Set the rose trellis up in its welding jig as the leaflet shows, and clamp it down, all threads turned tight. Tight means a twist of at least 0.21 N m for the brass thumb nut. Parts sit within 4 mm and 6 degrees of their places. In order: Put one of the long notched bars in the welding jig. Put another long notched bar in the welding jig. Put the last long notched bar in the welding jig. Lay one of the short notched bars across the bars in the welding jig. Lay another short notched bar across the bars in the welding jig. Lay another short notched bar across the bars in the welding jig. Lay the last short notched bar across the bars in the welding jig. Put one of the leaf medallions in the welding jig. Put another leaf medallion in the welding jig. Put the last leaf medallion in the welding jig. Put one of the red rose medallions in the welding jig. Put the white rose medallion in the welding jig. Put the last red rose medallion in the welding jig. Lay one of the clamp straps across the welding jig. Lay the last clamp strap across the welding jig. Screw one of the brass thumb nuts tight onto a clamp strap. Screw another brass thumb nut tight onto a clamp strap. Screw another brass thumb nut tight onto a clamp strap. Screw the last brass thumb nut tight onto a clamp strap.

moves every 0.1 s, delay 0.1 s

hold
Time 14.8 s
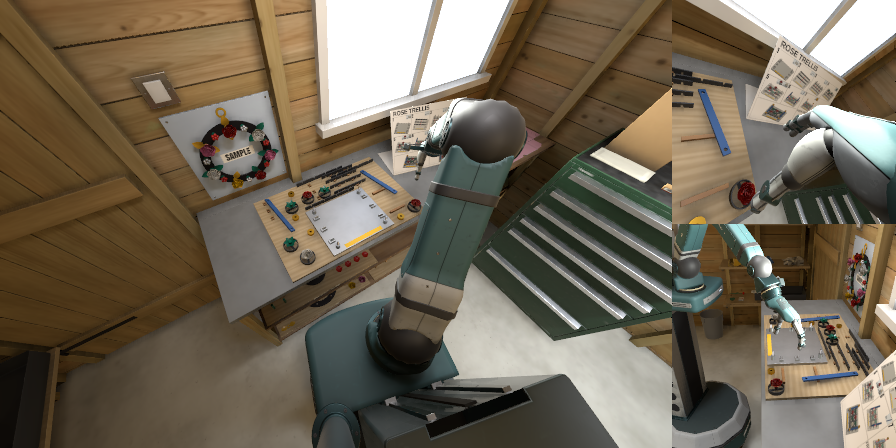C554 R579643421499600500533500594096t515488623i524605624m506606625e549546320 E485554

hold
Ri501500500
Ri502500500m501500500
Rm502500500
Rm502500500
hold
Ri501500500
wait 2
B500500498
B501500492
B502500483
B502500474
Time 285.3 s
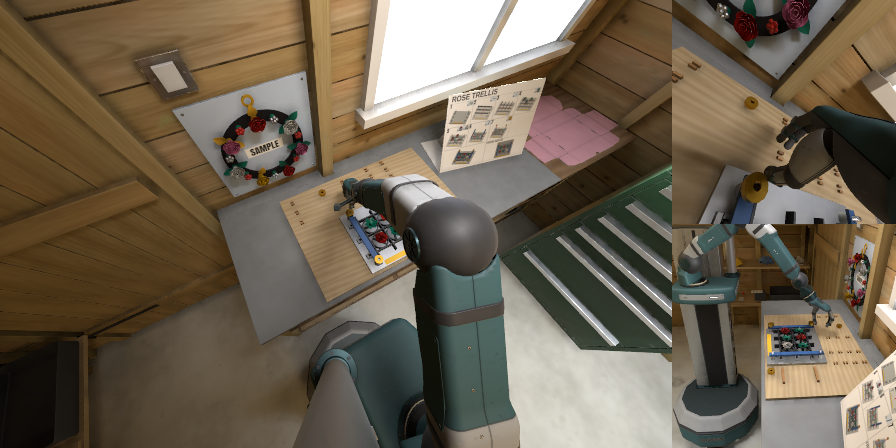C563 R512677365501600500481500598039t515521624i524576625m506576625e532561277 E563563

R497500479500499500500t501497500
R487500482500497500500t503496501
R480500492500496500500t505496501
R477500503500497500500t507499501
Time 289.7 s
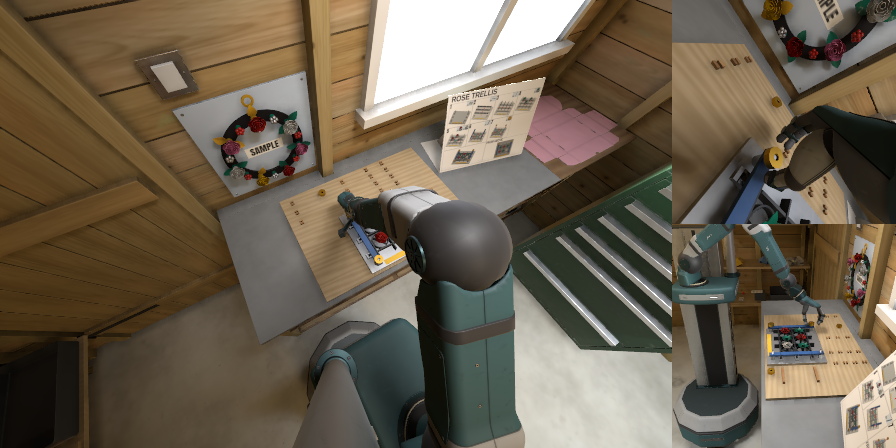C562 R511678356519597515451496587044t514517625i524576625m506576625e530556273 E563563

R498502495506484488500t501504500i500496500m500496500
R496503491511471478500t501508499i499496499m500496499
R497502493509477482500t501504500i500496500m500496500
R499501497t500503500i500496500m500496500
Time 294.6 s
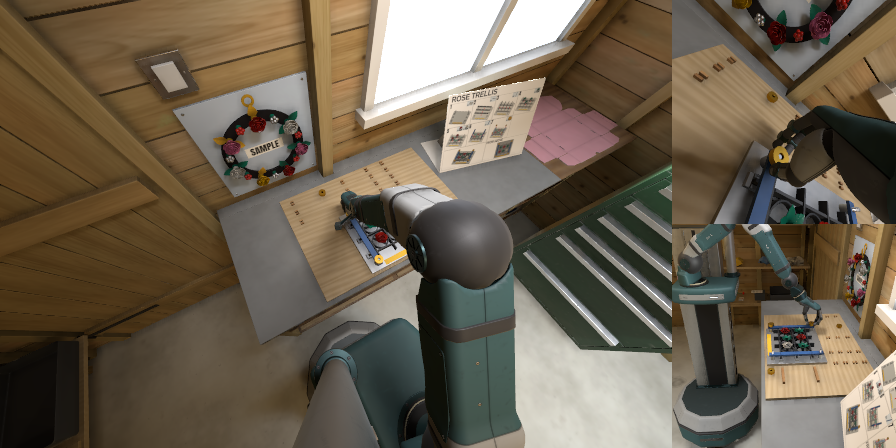C562 R511679354505600502473500596019t511528624i525561625m505563624e531557274 E563563

R503499501498517512500
R503499501499516511500
R502500500500510507500t511539482
R501500500500504503500
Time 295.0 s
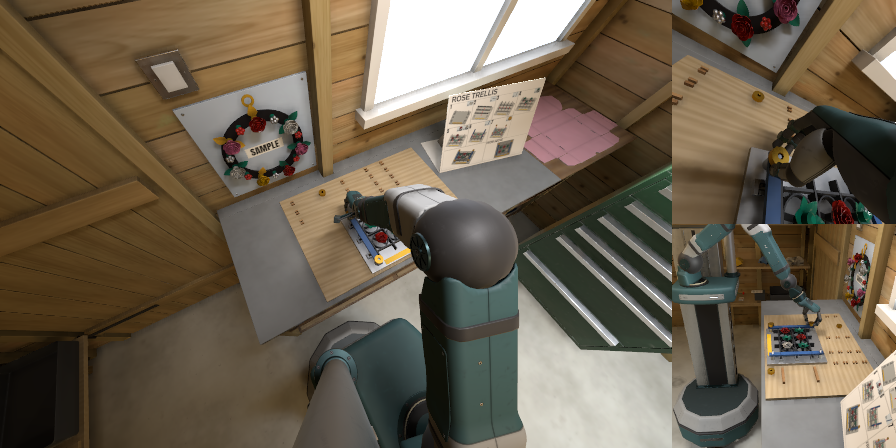C562 R511679354488599500496500600019t511528624i525561625m505563624e532557274 E563563

hold
hold
R500499500500499499500t509531489i496485494m500487495
R500499500500498499500t503511498i498495499m500495499
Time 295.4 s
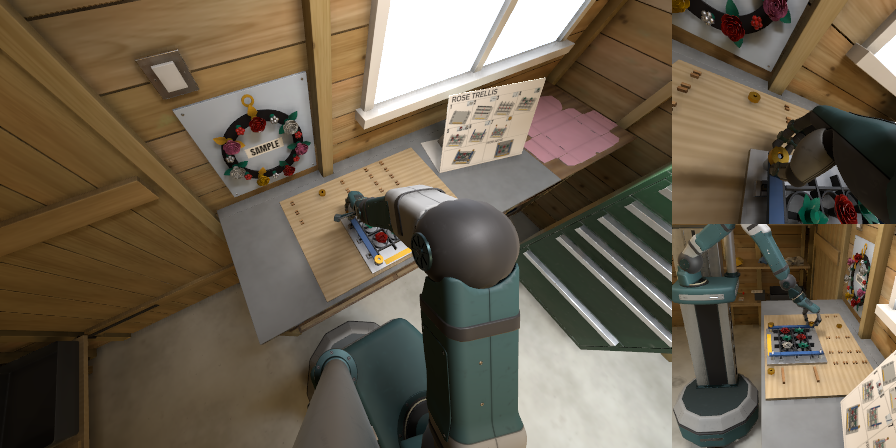C562 R511679354486599500500500600019t511528624i525561625m505563624e532557274 E563563

R500500500500497498500t500499500i500501500m500501500
R500500500500494496500t500497500i501503500m500503500
R498500500502482487500t500496499i501505499m500505499
R496500499505469479500t501496499i500507499m501508500
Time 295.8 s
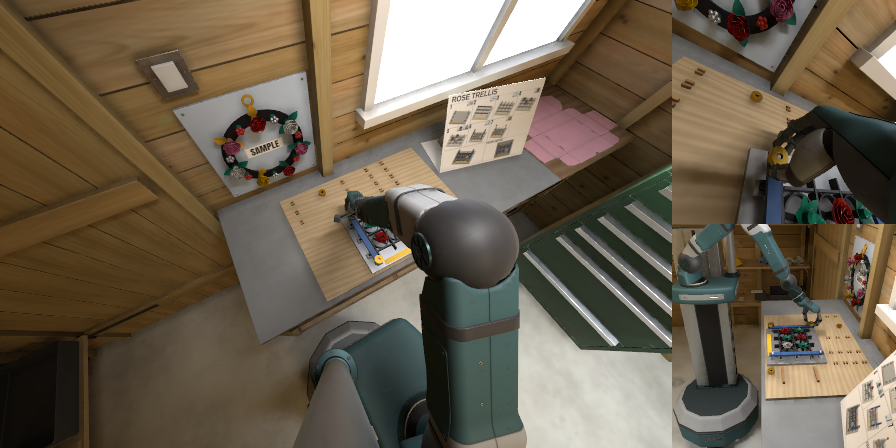C562 R511679354490599499494500600024t512525624i525564626m505565624e532557274 E563563

R495500497509462474500t503497500i499506500m501505501
R495500496511464475500t504505501i498497501m502498502
R497500497508477484500t503505501i499496501m501497501
Rt501505500i499495500m501495500
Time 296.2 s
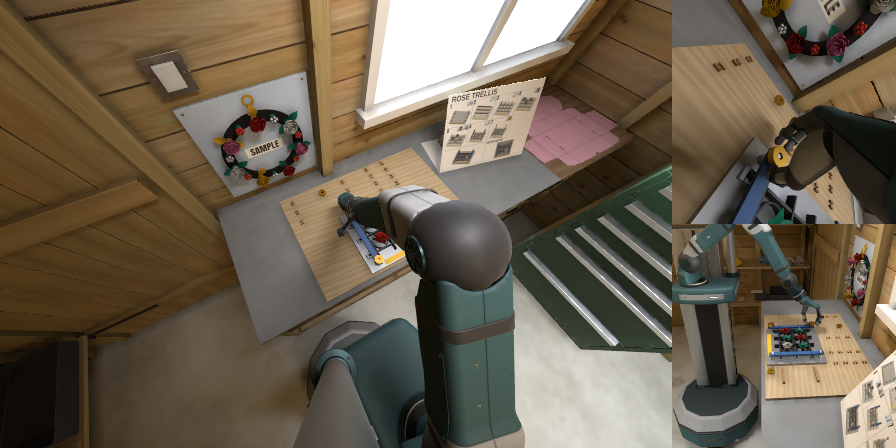C562 R511679354521597513449499586032t514522624i525569625m506570625e530556273 E563563

Rt500501500i500493500m500494500
Ri500498500
R499500500499501501500m500498500
Rt501516496i498492497m500494497
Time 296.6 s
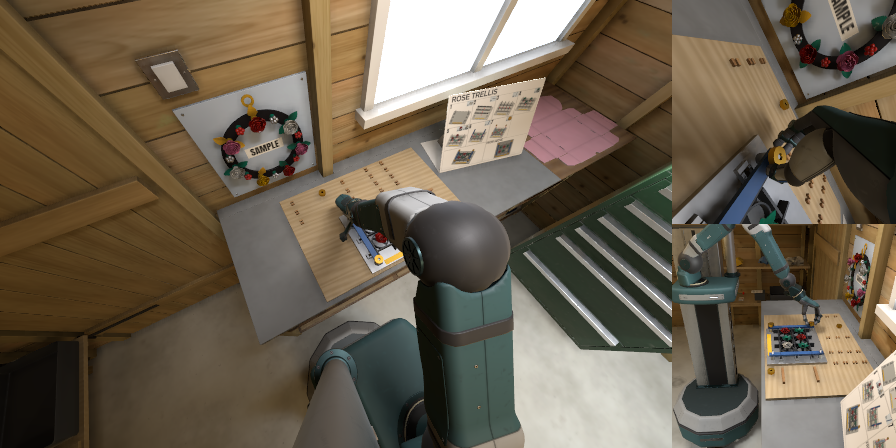C562 R511679354525595517442500582025t515525625i525564626m506565626e529556273 E563563

Rt503530490i497485495m499488494
R501500500499502501500t504531489i498485495
R501499501497507505500t504530489i498485495m499487494
R502499502495513509500
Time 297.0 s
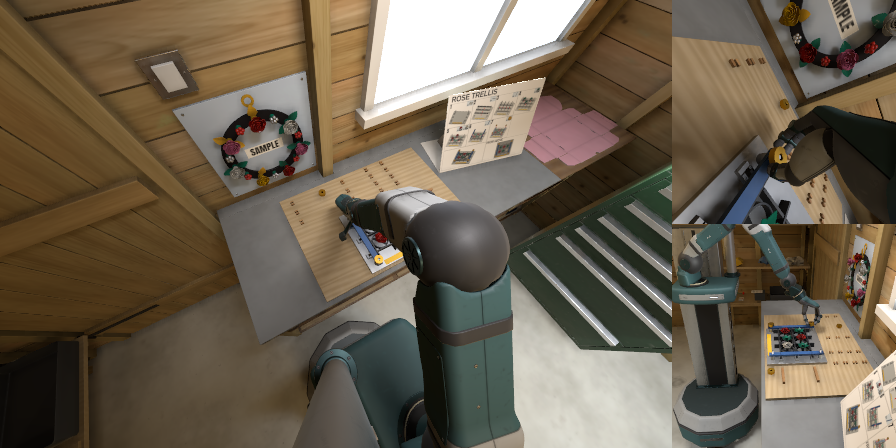C562 R510679354524596516444500583021t514527624i524563626m506564625e529556273 E563563

R502499502495516511500t505533487i497484494m500485493
R503499502495517511500t507537484i496482493m500483492
R503499502495517511500t509540481i496481492m499481491
R503499501496517511500
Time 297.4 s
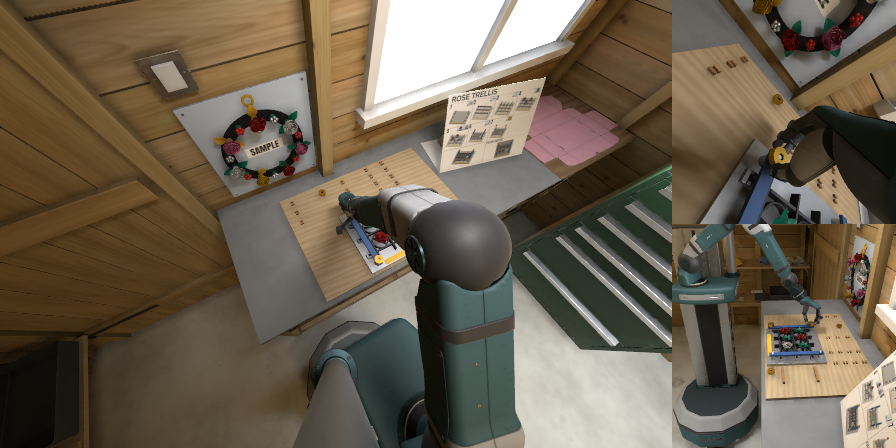C562 R511679354512599505462500592020t511527624i525561625m507564625e530557273 E563563

R503499501497517511500t510540481
R503499501498517512500
R504500501499517512500
R504500501499516511500
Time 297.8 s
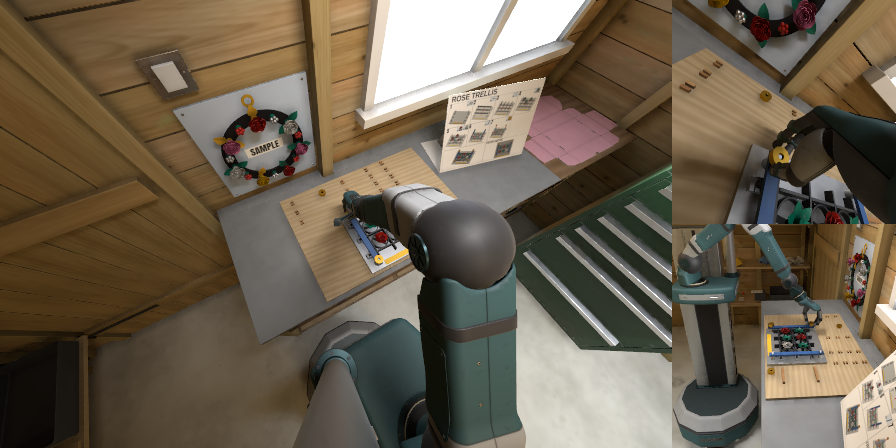C562 R511679354497600499485500599019t510528624i525561625m504564625e531557273 E563563

R503500501499510507500t513539482i495481492
hold
R502500500500501501500
hold
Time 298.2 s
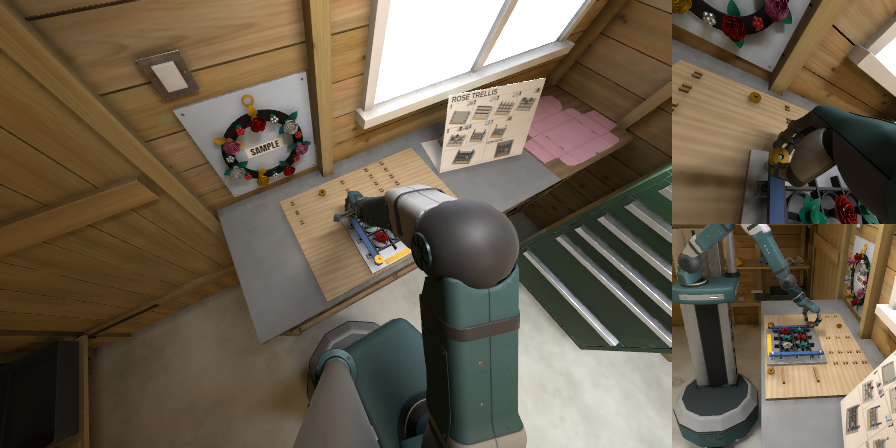C562 R511679354486599500499500600020t511528624i524561625m504564625e532557274 E563563

hold
R502500500500500499500t510531489i498484494m501486494
R502500501500499499500t504511497i499495498m501495498
R502500501500497498500t500499500i500501500m500501500
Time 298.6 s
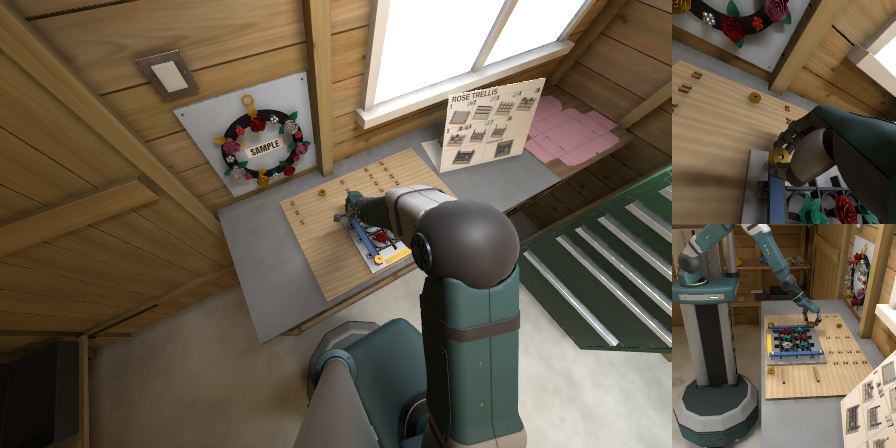C562 R511679354486599500499500600020t511528624i523562625m504564625e532556273 E563563

R500500500500494495500t499497500i499504500m499503500
R498500499502482487500t499496499i499505500m499505500
R496500499505469478500t502496500i500507500m500508501
R495500498508462474500t503498500i500506500m502504501
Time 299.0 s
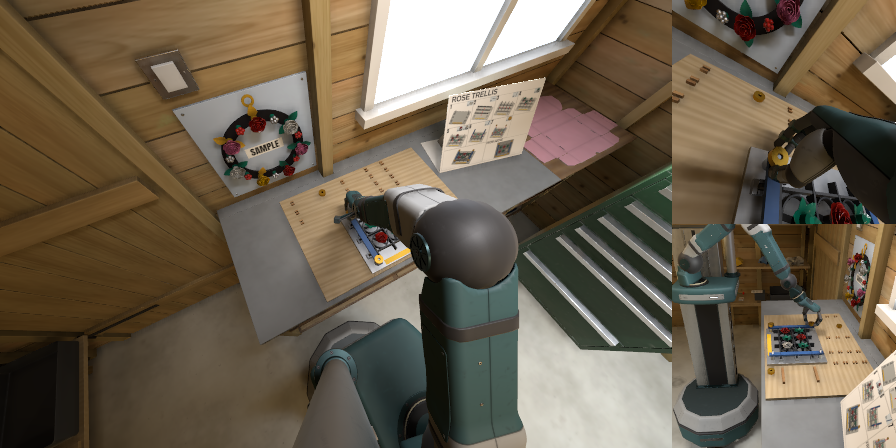C562 R511679354495600500487499599027t511524624i523566626m504566625e531557273 E563563

R496501496510464475500t504505501i501495500m503497501
R497500497508477484500i500494500m502495500
Rt502506500m501494499
Rt501501500m500494500
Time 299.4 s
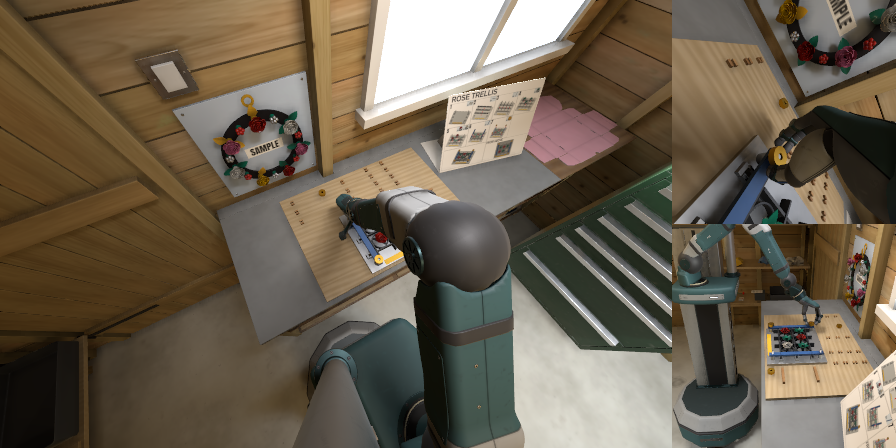C562 R511679354524596516443500582027t514525625i524566626m507567626e529556273 E563563

R500500500m500495500
Rt501509498i500495499m500498499
R500500499499501501500t502525492i499488496m499492495
Rt504539484i497481493m499485492
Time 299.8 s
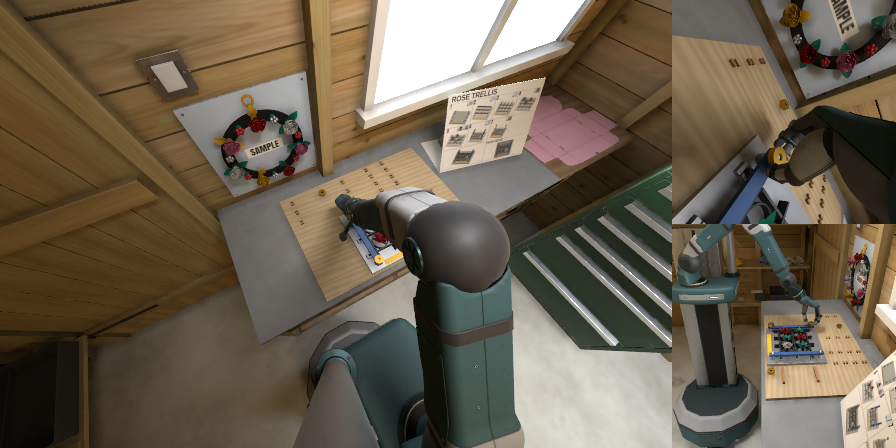C562 R511679354524595517443500582024t515525625i524564626m507564626e529556273 E563563

R500500500499502501500t506541481i497479492m499482491
R501499501497507505500
R502499502495513509500m499482491
R502499502494516511500
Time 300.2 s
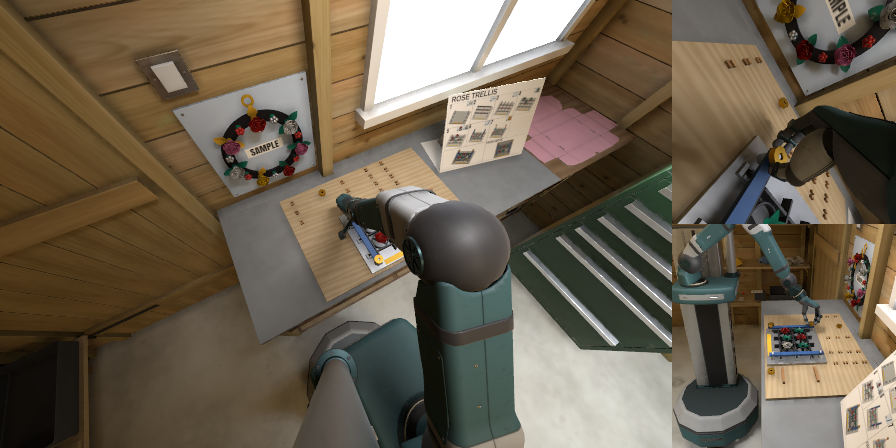C562 R510679354521597512449500586020t512528624i526562625m507564625e529556273 E563563

R502499502495517511500i495482493
R503499502496517511500
R504499502496517511500t513540481m499481491
R504499502497517512500
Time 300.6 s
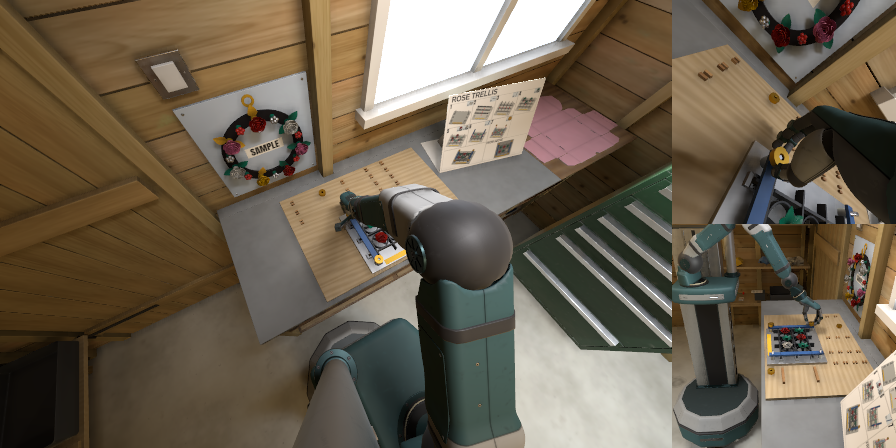C562 R510679354507600502470500595019t508528624i525560625m507565624e530557273 E563563

R505499502498518512500
R506500502498518512500
R507500502499516511500t513539481m498478490
R506500501499511507500
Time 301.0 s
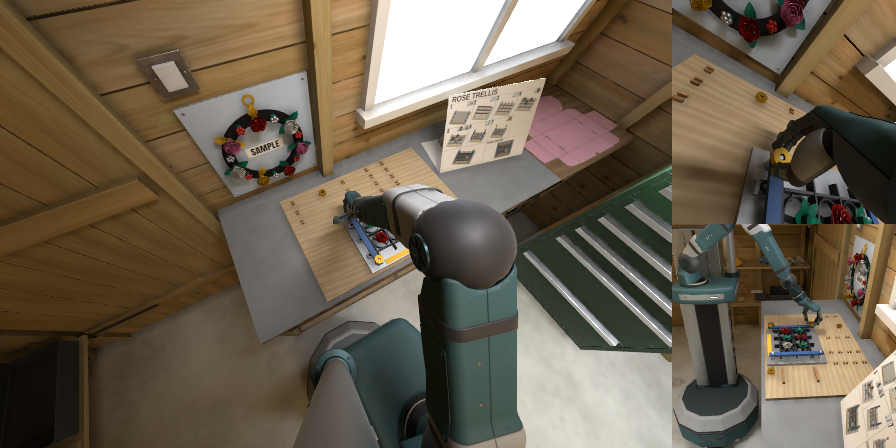C562 R510679354490600499493500600019t510529624i525559625m508566625e532557274 E563563

hold
R504500501500502501500t515540481
hold
hold
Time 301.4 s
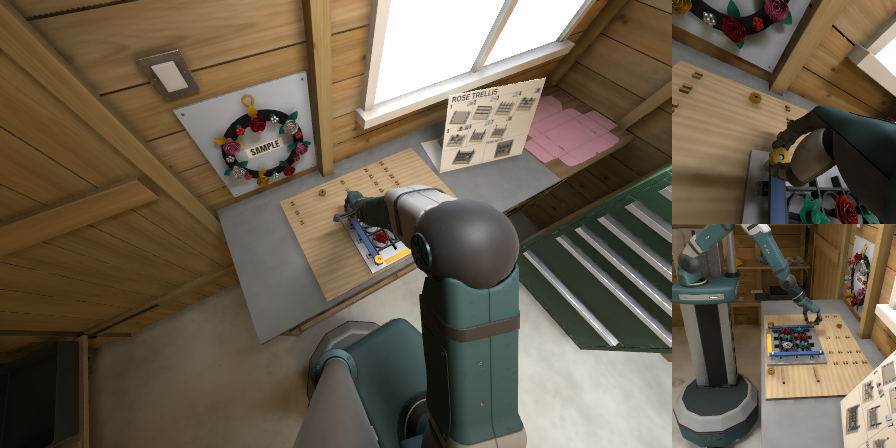C562 R511679354486599500499500600019t511528624i525560625m510566624e532556274 E563563

R503500501500500499500t512531489i496487495m495482493
R502500500500499499500t504511497i499496498m498494498
R502500500500497498500t500499500i500501500m501501500
R502500500500494495500t500497500i501503500m502503500
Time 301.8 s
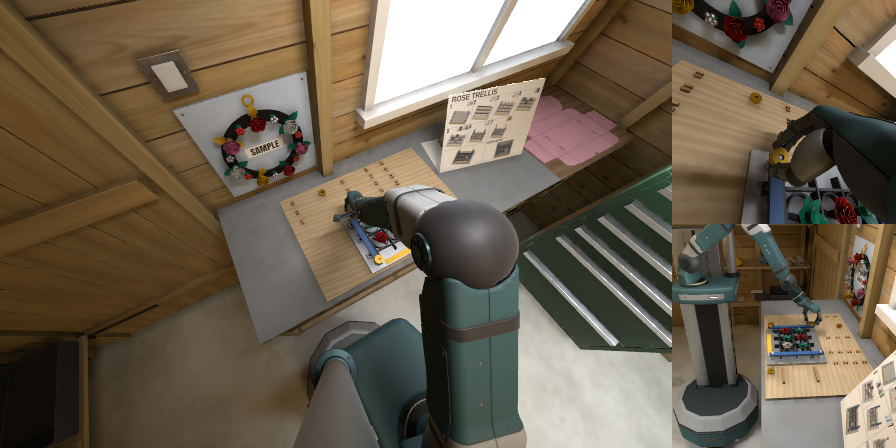C562 R511679354487599500498500600021t511527624i525561625m509566625e532556273 E563563

R500500500502482487500t500496500i500505500m502505500
R497500499505469478500t502495500i500508500m499507500
R496501498508462474500t503497500i499508500m497504500
R496501496511464475500t504506500i498496500m496495500
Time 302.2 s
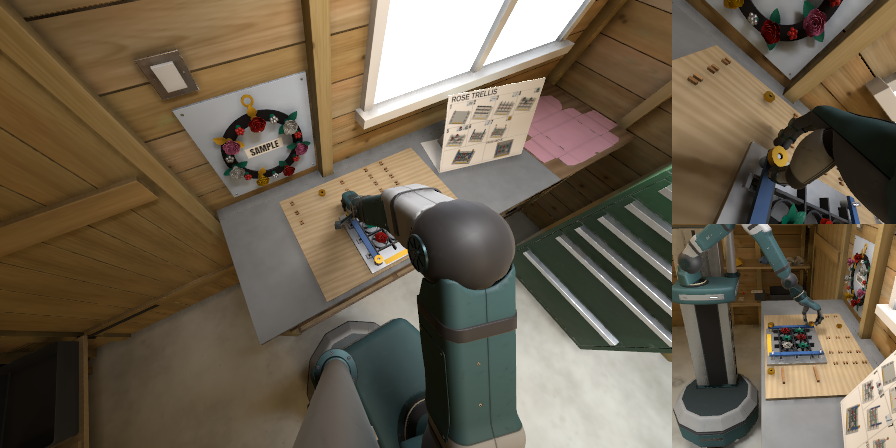C562 R511679354509600504467499594032t512522624i525567625m510572625e531557273 E563563

R497500497508477484500t503506500i498495500m497495500
Rt502506500i499495500
Rt501500500i499500500m499496500
hold
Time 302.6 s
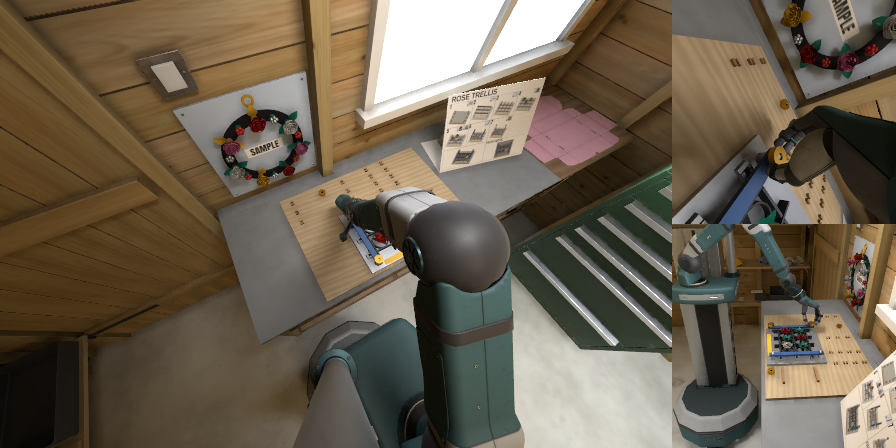C562 R511679354525595517442500582026t515526624i524566626m507568625e529556273 E563563

R500500500499501501500m500496501
R500500500m500496500
R500500500500501501500t501509498i500495499m500497499
R500500500499502501500t502525493i499488497m500491496
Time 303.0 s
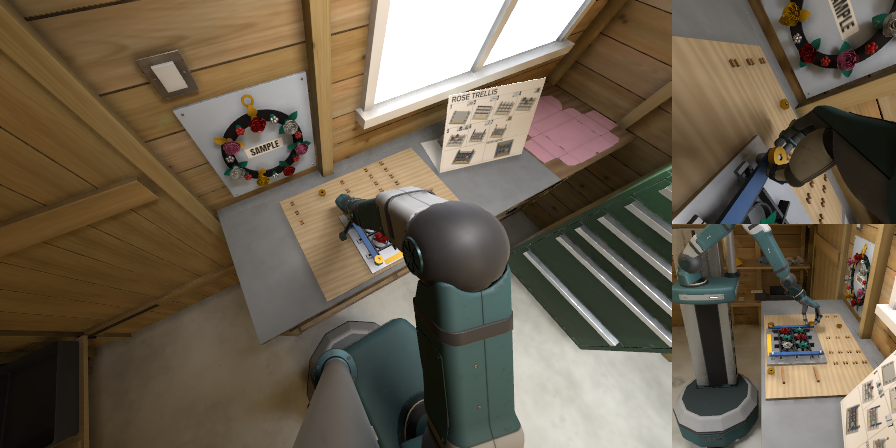C562 R511679354524596516443500582026t515524624i523566626m506564626e529556273 E563563

R501500500497507505500t504538485i498482493m499485492
R501499501495513509500t505540482i498481492m499483491
R502499502495516511500t506540482i497480493m499481491
R503499502495517511500t508540482i497482493
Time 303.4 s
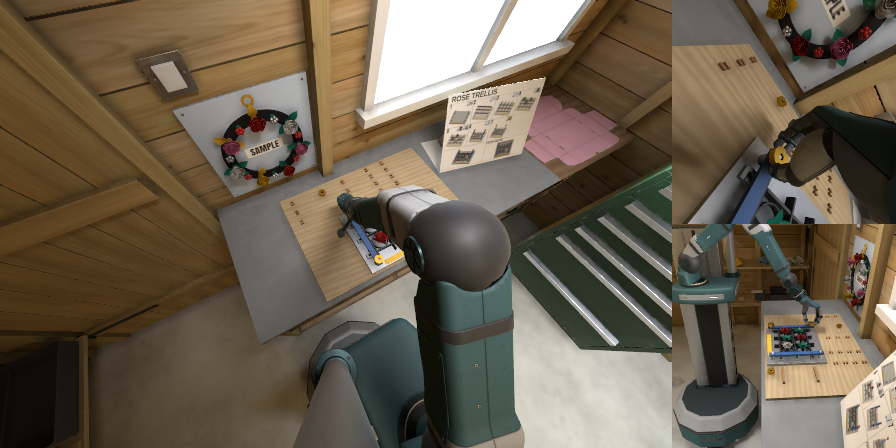C562 R510679354517598509454500589020t512528624i524562624m506564624e530556273 E563563

R503499502495517511500t510540482
R503499502496517511500
R504499501497517511500t513540481
R504499501498517512500
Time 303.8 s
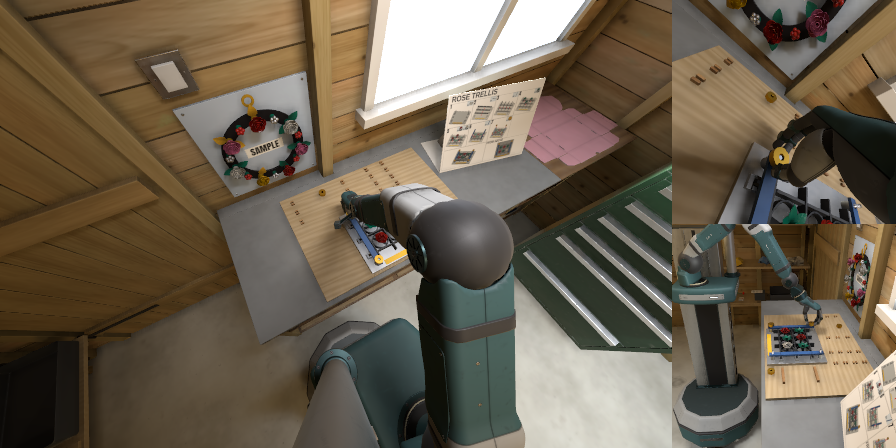C562 R510679354503600501476500597019t507528624i525560624m507564625e531557273 E563563

R505499501499517512500t517540481m498479490
R505499501499516511500
R504500500499511508500t520539481
Rt520539482i495482493
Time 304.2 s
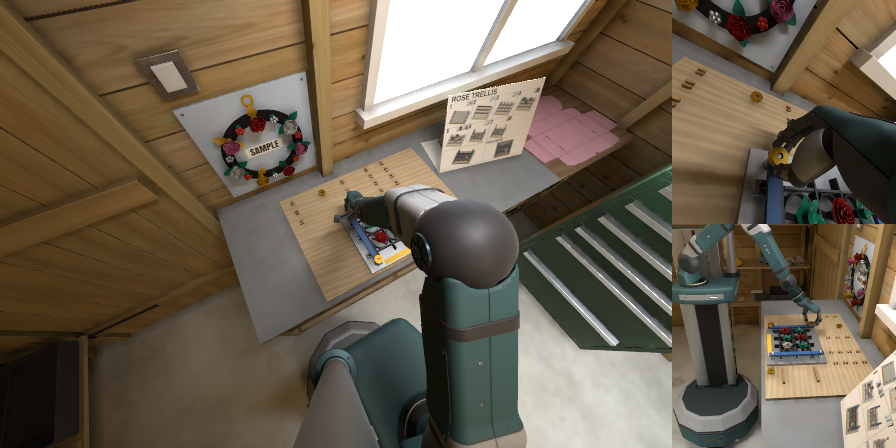C562 R511679354487599500498500600018t506530623i525561625m507564625e532557273 E563563

hold
Rt521539481i496481492
hold
hold
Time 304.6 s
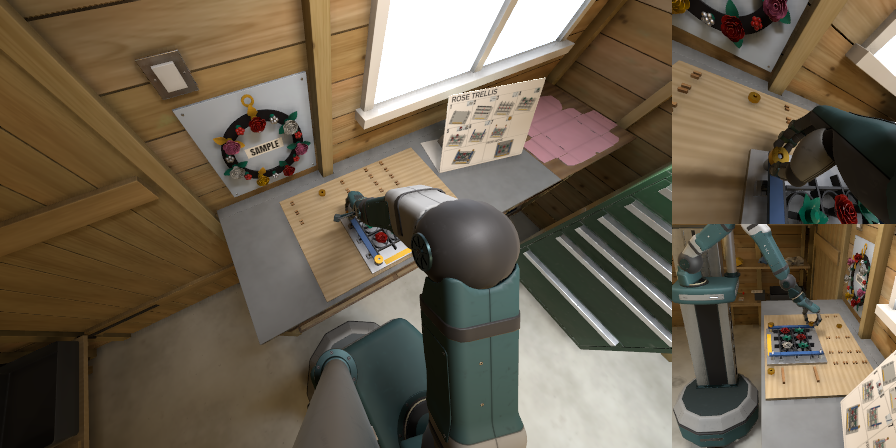C562 R511679354486599500500500600020t512528624i524562625m507564625e532556273 E563563

Rt508522493i497490497m499489496
Rt498500500i499500500m500499500
Rt498498500i499503500m500502500
R501500500t499496500i499505500m500504500
Rt501491499i499510500m500509500
Rt503492500i499510500m500510500
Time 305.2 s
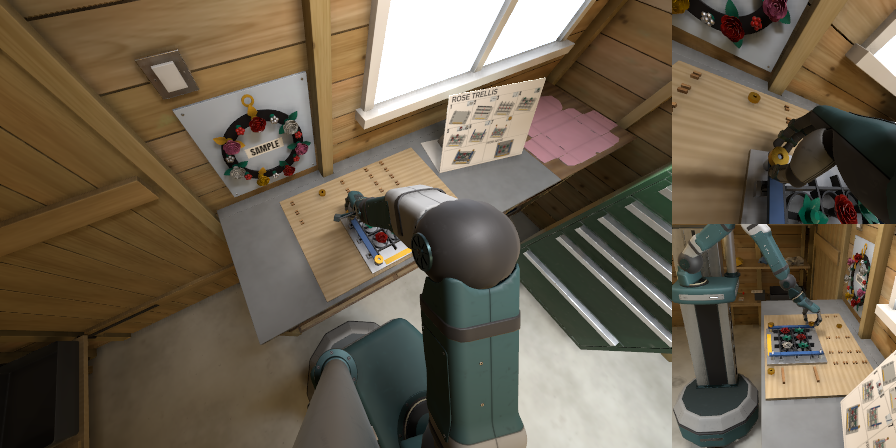C562 R511679354486599500500500600025t511525624i525565625m507567625e532556273 E563563

Rt503496500i500506500m500504500
Rt503501500
R501500500500500500500
Rt501502500
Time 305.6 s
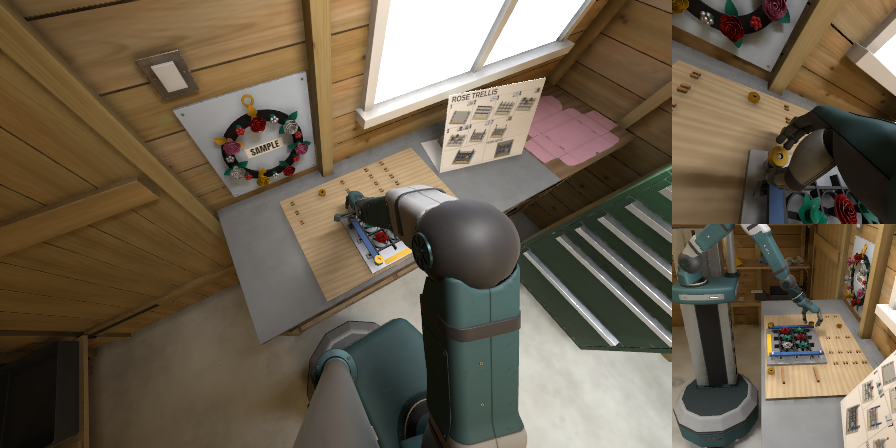C562 R511679354486599500500500600039t514519624i524573625m507573625e532556273 E563563

R500500500
hold
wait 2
R501492500t500497500i500502500m500503500
R504479499
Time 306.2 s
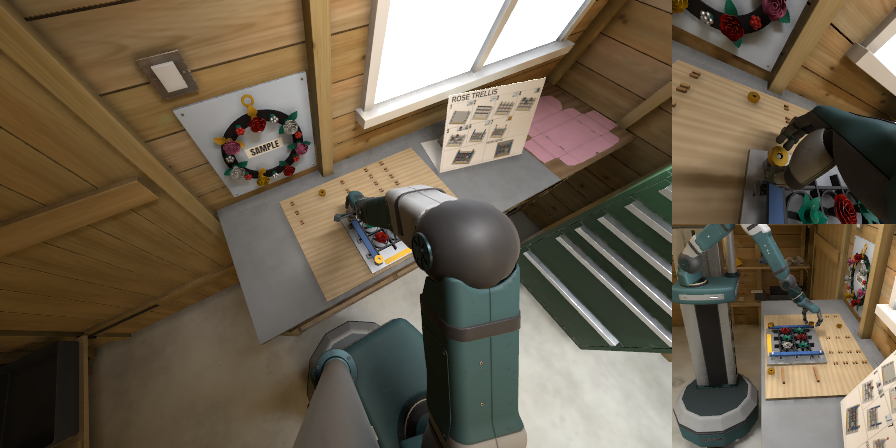C562 R511679354486599500500500600037t515521624i524573625m507573625e532556273 E563563

R516475497500502499500
R536483495500505499500
R551493495500507498500
R557499494500507497500
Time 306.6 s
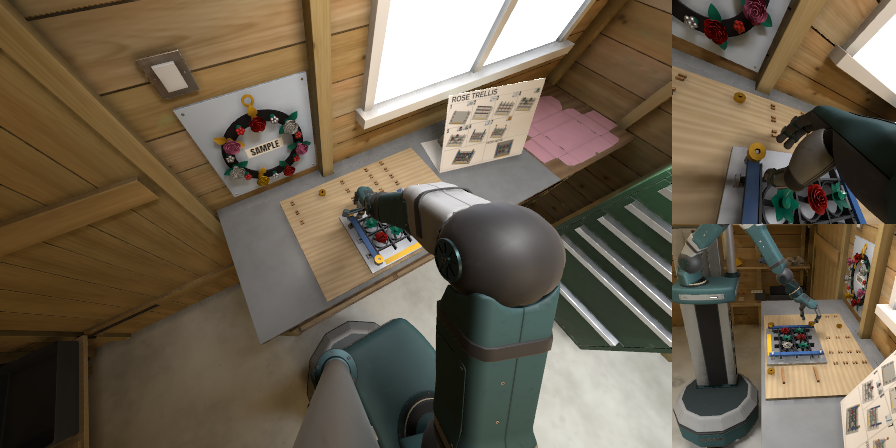C562 R521671353487599501505500600042t515518624i524575625m507576625e536551269 E563563

R558500493500508497500
R559500493500508497500
R560500493499508497500
R560499493499508497500
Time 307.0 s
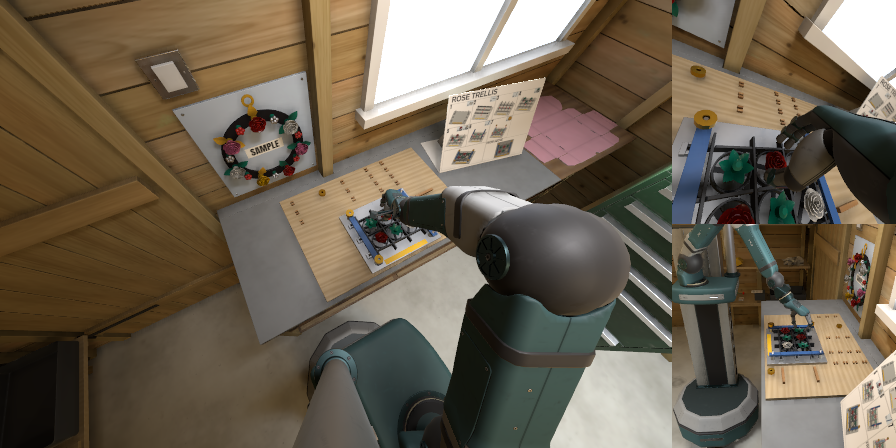C562 R544671350491600502516499599042t515518624i524575625m507576625e545549267 E563563

R560500493499508497500
R560500493499508497500
R560500493499509497500
R560500492499508497500
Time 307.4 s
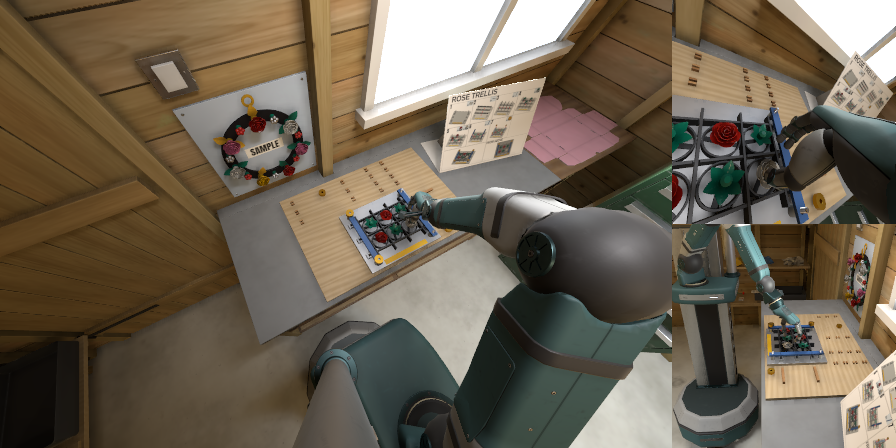C562 R568671348495600502527500596042t515518624i524575625m507576625e554548266 E563563

R560500492499508497500
R560500493499508497500
R558502493499508497500
R554505493499507497500
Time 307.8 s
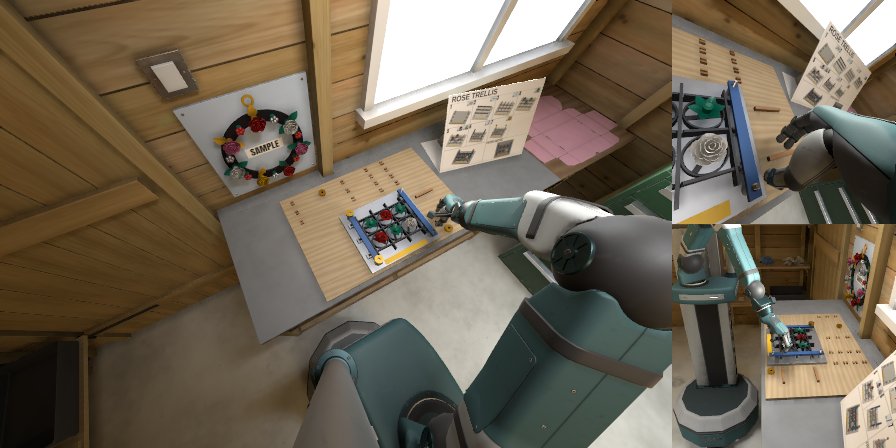C562 R592671345498600501538500592042t515518624i524575625m507576625e564549264 E563563

R541512494499505498500
R522520497
R508520499
R502511499
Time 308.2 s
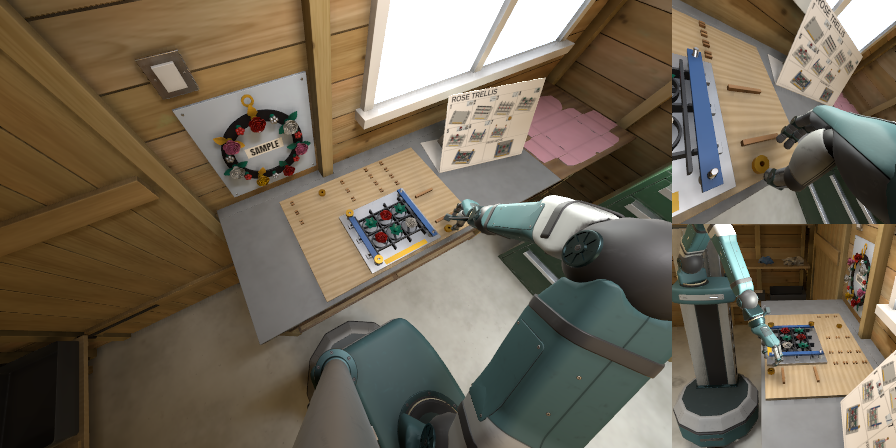C562 R605677343500600499543501590042t515518624i524575625m507576625e571554266 E563563

R501502499
hold
hold
hold
hold
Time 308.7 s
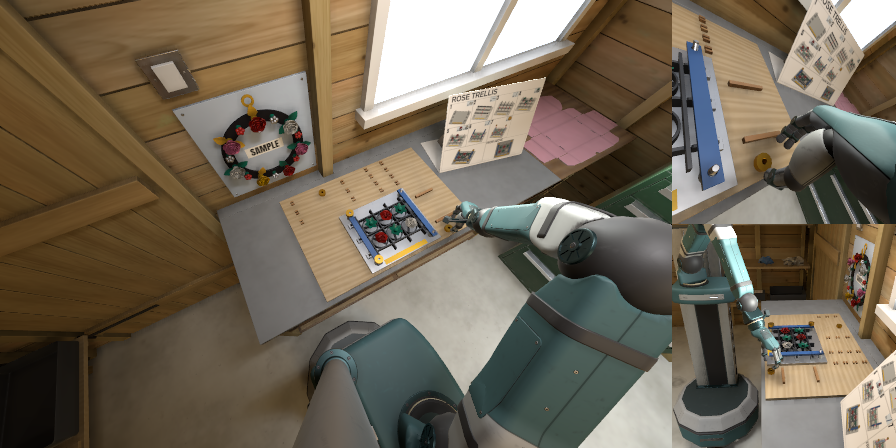C563 R605678343500600499543500590042t515518624i524575625m507576625e572556267 E563563

hold
R499508500
R498516501
R498520501
R499518501
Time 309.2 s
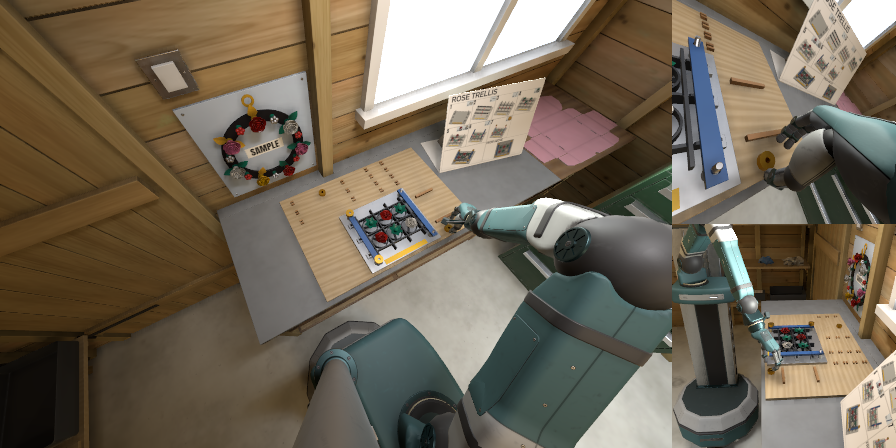C562 R605681343500600499543500590042t515518624i524575625m507576625e573558269 E563563

R500515500
R500512500
R500507500
hold
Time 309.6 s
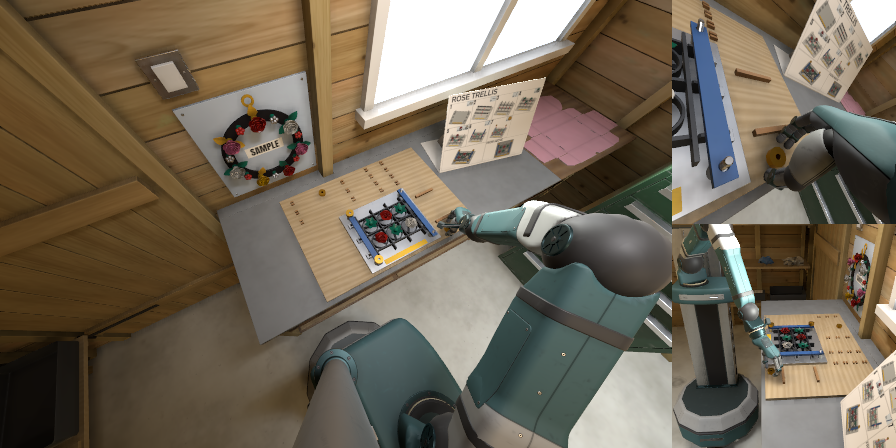C562 R605688343500600500543500590042t515518624i524575625m507576625e574562272 E563563

hold
Rt500505500i500495500m500495500
hold
hold
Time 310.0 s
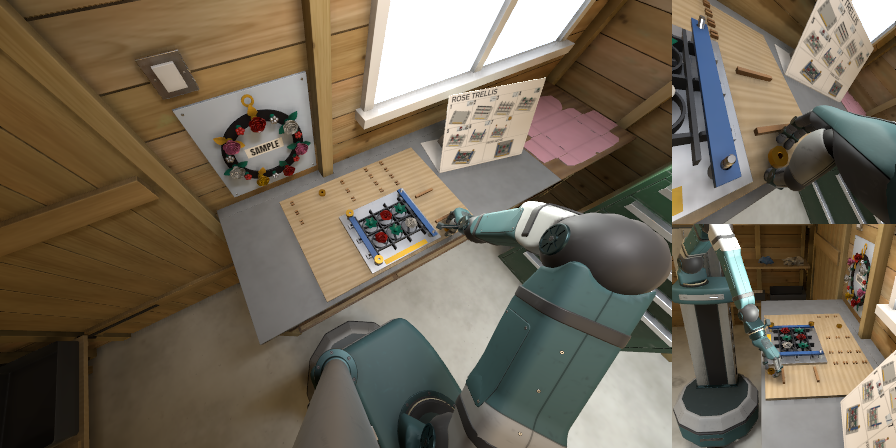C562 R605689343500600500543500590038t515520624i524573625m507574625e574562272 E563563

Rt500504500i500495500m500495500
Rm500495500
Rt500503500i500496500
Rt500503500i500495500m500495500
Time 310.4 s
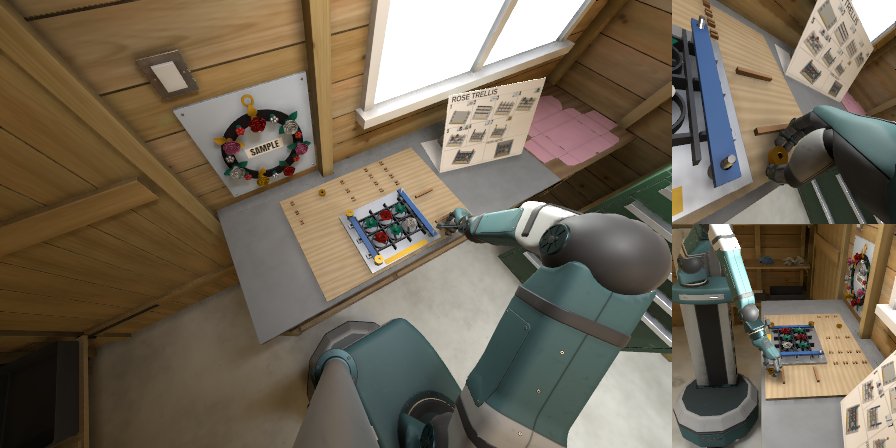C562 R605689343500600500543500590028t515524624i524568625m506568625e574562272 E563563

Rt500503500m500495500
Rt500499500i500495500m500498500
Rt500503499i499499499
Rt501511498i499496499m500496498
